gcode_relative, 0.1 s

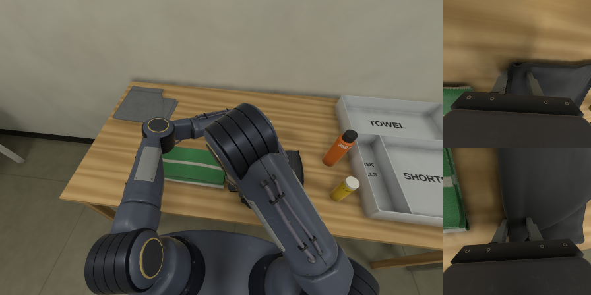R 374 -47 19, 21 -20 -96, 1 -98 20, 40. L 568 -45 18, 0 -20 -98, 1 -98 20, 40. Base. Head 8 55. Camera 44 11 778, 57 8 -82, 14 -99 0

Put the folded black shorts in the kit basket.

T1 G91 G1 X0.1 Y-2.1 Z0.1 A-0.6 B0.7 C-0.5 S32.7
T2 G91 G1 X-0.6 Y-2.0 Z0.0 A-1.0 B-0.1 C0.1 S33.3
